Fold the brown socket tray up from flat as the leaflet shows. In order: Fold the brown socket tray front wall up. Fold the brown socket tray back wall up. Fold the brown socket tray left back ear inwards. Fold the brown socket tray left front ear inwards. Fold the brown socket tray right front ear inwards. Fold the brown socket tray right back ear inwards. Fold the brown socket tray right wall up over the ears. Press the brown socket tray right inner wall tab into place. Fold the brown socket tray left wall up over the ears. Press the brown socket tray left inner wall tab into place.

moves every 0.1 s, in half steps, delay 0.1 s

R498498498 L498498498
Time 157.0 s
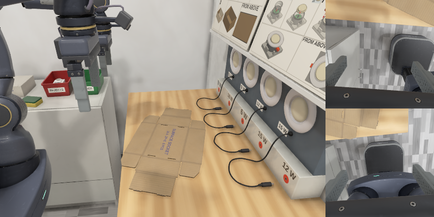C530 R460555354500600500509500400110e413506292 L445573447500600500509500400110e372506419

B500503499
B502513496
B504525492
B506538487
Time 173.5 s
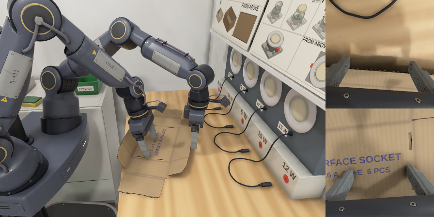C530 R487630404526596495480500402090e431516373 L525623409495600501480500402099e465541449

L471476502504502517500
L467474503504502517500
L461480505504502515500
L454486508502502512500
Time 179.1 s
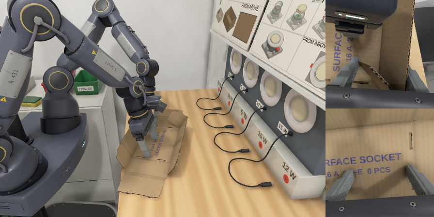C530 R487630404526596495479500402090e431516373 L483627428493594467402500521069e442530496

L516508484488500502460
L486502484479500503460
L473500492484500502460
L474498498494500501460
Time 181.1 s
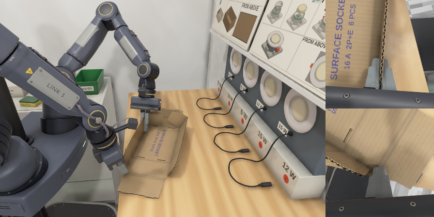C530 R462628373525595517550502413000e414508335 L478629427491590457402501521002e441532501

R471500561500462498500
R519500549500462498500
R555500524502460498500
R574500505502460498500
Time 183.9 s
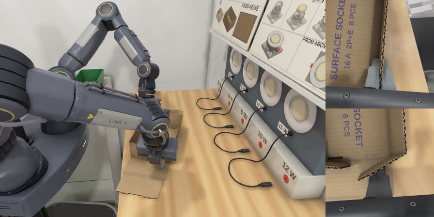C530 R494628384507594534598500479000e440531319 L478629427491590458402500521002e441532501

R511500566
R531498551
R534498533
R495498495
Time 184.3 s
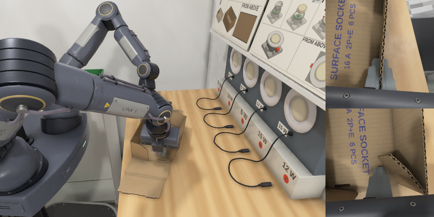C530 R500628394507594534598500480000e447533327 L479629427492590458402501520002e441532501

R449498460
R434498428
R443500415500500500540
R458500411492500503540e450484456
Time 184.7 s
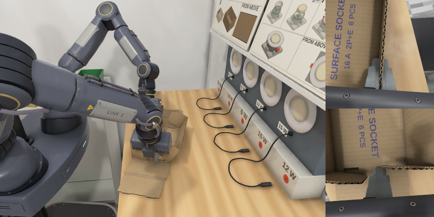C530 R488628379507594533598500479000e437528318 L479629427492590458402501521002e441532501

R466498412481498505540
R474496415477496507540
R474498413477496507540
R474502413477498507540
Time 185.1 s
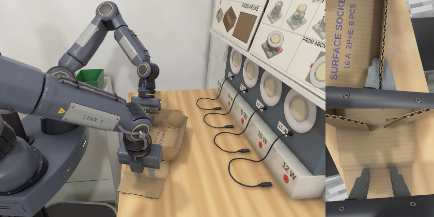C530 R482627361503598518598501481055e429524315 L479629427492590458402501521002e441532501

R475506418475498505540
R481512437475496505536
R488514460477498505500
R493510481485498504500
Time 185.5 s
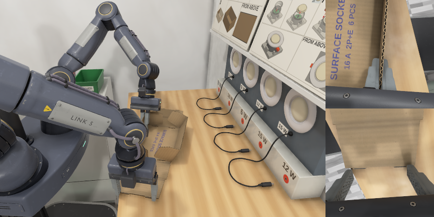C530 R479630349499600503598501483098e427522316 L479629427492590458402501521002e441532501

hold
hold
hold
R502502502
R505504505
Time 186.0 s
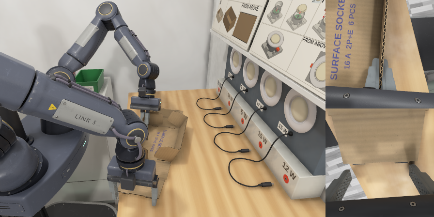C530 R479630348499600501599501483098e428522317 L479629427492590458402501521002e441532501

R505504511
R504502515
R502500514500498500500
hold
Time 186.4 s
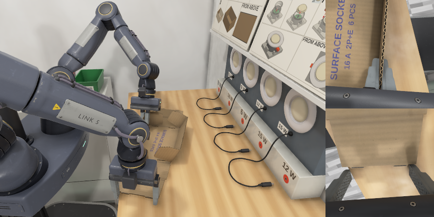C530 R480631350499600500598501483099e429523318 L479629427492590458402501521002e441532501

R501498508501496496500
R499496508501496492500
R499494508501498490500
R497494510501500490500
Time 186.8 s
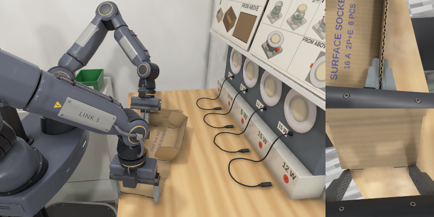C530 R480630350503600499598497482099e428521318 L479629427492590458402500521002e441532501

R499494510501500492500
R498496512501502496500
R500498512500504498500
R499498510502504500500
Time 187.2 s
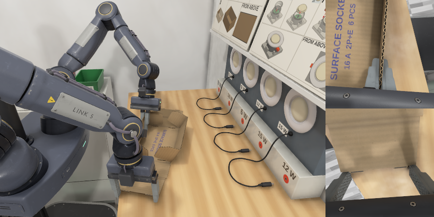C530 R480630350507600497598493479098e427520319 L479629427492590458402501521002e441532501

R499496508504506503500
R499496508505508505500
R501494508505508507500
R501492508507504509500
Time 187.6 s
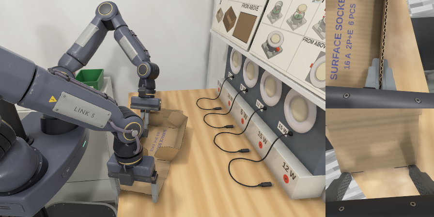C530 R480629350503600498597497476098e427521319 L479629427492590458402501521002e441532501

R502486512518498503500
R502482514529494496500
R503478519535496493500
R503480521535500493500
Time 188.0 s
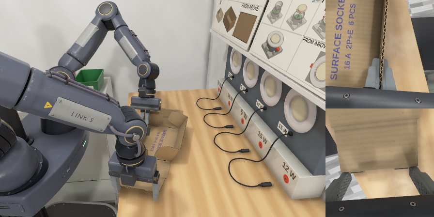C530 R480626352503599515598500480098e423522313 L479629427492590458402501521002e441532501

R502486516525500494500
hold
hold
hold
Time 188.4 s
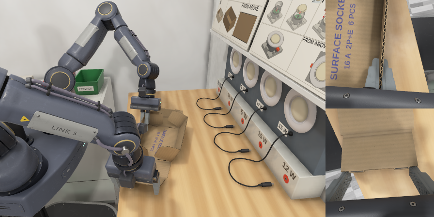C530 R481625353505597525598500480098e420522310 L479629427492590458402501520002e441532501

R507500519515500496500
R518500531529500494512
R533502539535500493500
R544508543533502493500
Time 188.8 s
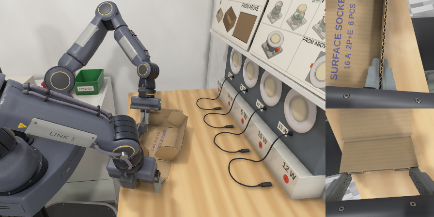C530 R483624356507593537598501481099e422527305 L479629427492590458402501519002e440532501

R543508538521502493500
R541510538511504495500
R539506536497502504500
R544498533488500512500
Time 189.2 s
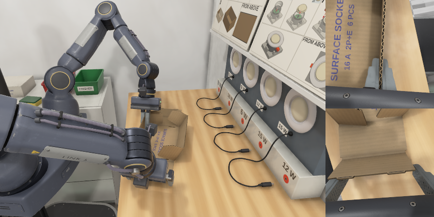C530 R491624363504587548598504483110e429533304 L479629428494590457401501517003e440532501

R541488536483496518500
R536480533481492521500
R530470533478488523500
R529468538478484523500
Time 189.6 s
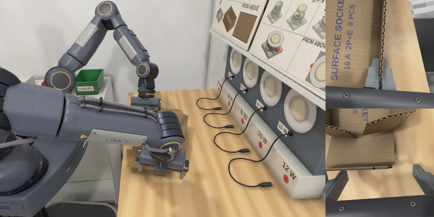C530 R499621369486592535598519490110e443536315 L479629427495590457402503518002e440531501

R524472542480482523500
R516476543478482523500
R504482543477480521500
R494486544477478519500
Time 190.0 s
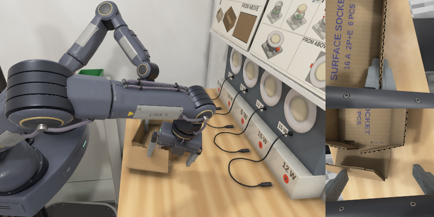C530 R502616378466593518594534500110e455542331 L479629427493590458402501519002e440532501

R480492540480480515500
R468496538480482511500
R464498529485488504500
R464498523488494500500
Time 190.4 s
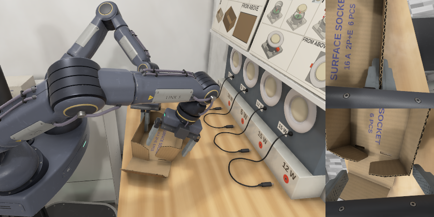C530 R497615386458591500590542506110e459543343 L479629427492590458402501520002e440532501

R471496522494502499500
R478498523498510500500
R490498525502514500500
R497500524502518502500
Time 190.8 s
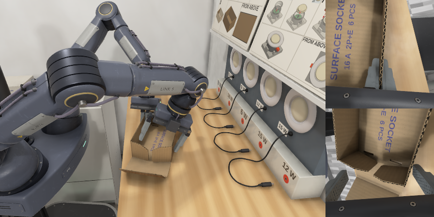C530 R493615390458591499591542501110e458540345 L479629427492590458402501521002e441532501

R501504524502522502500
R501508520502526500500
R500512512502528498500
R499516506501528496500e499502482
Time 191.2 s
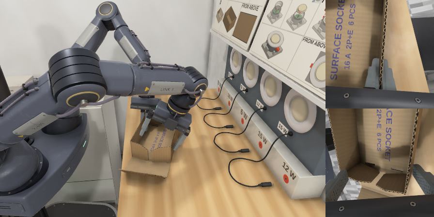C530 R494616395459591508589541483110e458540345 L479629427492590458402501521002e441532501

R496516501497518492500
R494512499496510485500
R492508499497508481500
R495506495496510483500
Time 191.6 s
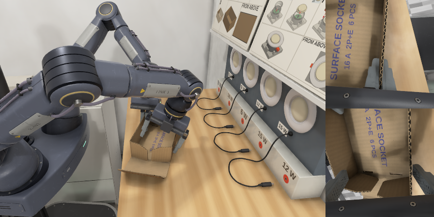C530 R493619395468594509590534474110e455537342 L478629427491590458402500521002e441532501

R502504488493518493500
R509502481494528501500
R513502478495534505500
R513500478495536507500
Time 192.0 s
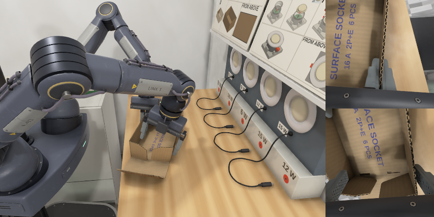C530 R495620392473596510585529456110e453535341 L478629427491590458402501521002e441532501

R513500480493534507500
R511500481493534505500
R508500483495534505500
R507498483495534505490
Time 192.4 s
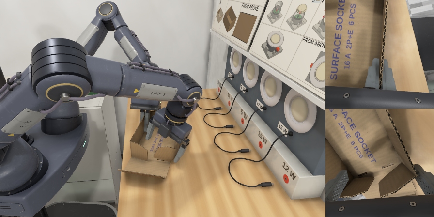C530 R497620389471595513572530437110e453536340 L479629427491590458402501521002e441532501

R504498486495534507500
R499496492493534507480
R497494495493534505500
R496494499495534505478
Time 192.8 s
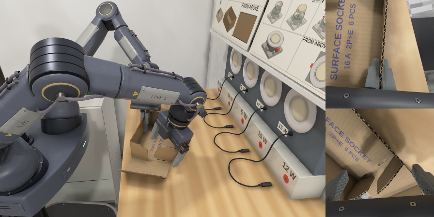C530 R498620386470594516552530420095e453535340 L479629427492590458402501521002e441532501

R496494499495534505500
R496494501495534505490
R493494505493534505500
R491494507493534507490
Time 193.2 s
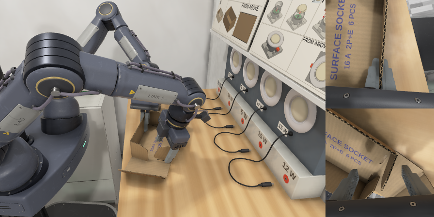C530 R497619387471594520526528408070e451533340 L479629427492590458402501521002e441532501

R489494507495532507500
R489494507495534505492
R489496508495534505500
R489496508495534507494
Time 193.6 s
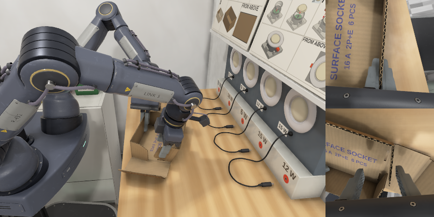C530 R495618389472593523501525403052e449530341 L479629427492590458402501521002e441532501

R491498509495534505500
R493500507493532505492
R495510503489520505500
R498520500483506504495
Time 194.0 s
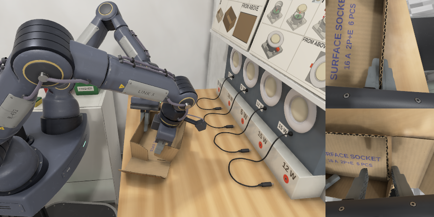C530 R494618390474593524480519404038e448528343 L479629427492590458402501521002e441532501

R498528500481500503500
R498532500481500503495
R498530498481500503500
R499524496481500503491
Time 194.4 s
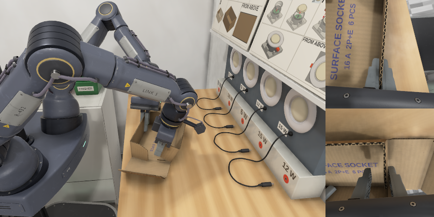C530 R494625390471595511479505402028e451531350 L479629427492590458402501521002e441532501

R497512492
R495502489496500501481
R496496487
R495496489
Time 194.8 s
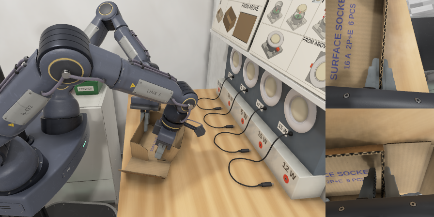C530 R494626387470595506479499402003e452532351 L479629427492590458402501520002e441532501

hold
hold
hold
R498496500500498500518
hold
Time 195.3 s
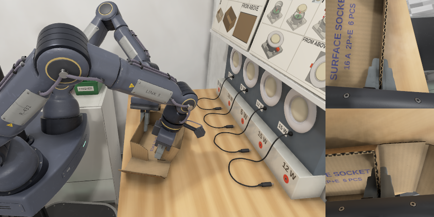C530 R493626387470595506479500402002e451531351 L478629427492590458402501521002e441532501

hold
hold
hold
hold
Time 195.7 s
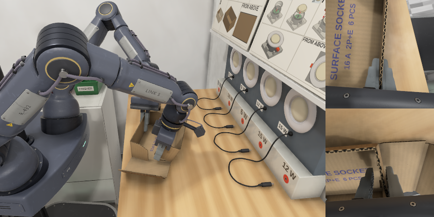C530 R493626387469595506480500402020e451531351 L478629427492590458402501521002e441532501

R504484499
R515454496
R515428494505500497500
R503420490513502494500
